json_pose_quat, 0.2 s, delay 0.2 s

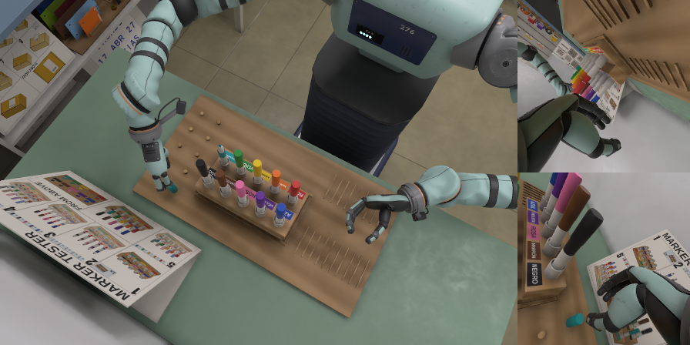R 630 -263 127, 0 1 -100, 78 63 0, 30, tips 12 18 104, 17 61 106, 3 60 105. L 519 168 148, 100 0 1, 0 100 7, 26, tips 13 -20 105, 18 -59 105, 4 -59 106. Base. Camera 747 77 922, -28 -20 -94, -54 84 -2
{"right": {"position": [0.630, -0.263, 0.127], "rotation": [0.004, -0.431, -0.902, -0.003], "gripper": 0.030, "thumb": [0.012, 0.018, 0.104], "index": [0.017, 0.061, 0.106], "middle": [0.003, 0.060, 0.105]}, "left": {"position": [0.519, 0.168, 0.148], "rotation": [0.712, 0.024, 0.702, 0.025], "gripper": 0.026, "thumb": [0.013, -0.020, 0.105], "index": [0.018, -0.059, 0.105], "middle": [0.004, -0.059, 0.106]}, "base": [0.000, 0.000, 0.000]}

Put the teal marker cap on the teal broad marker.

{"right": {"position": [0.637, -0.271, 0.078], "rotation": [0.000, -0.444, -0.896, -0.001], "gripper": 0.031, "thumb": [0.013, 0.018, 0.104]}, "left": {"gripper": 0.027}}
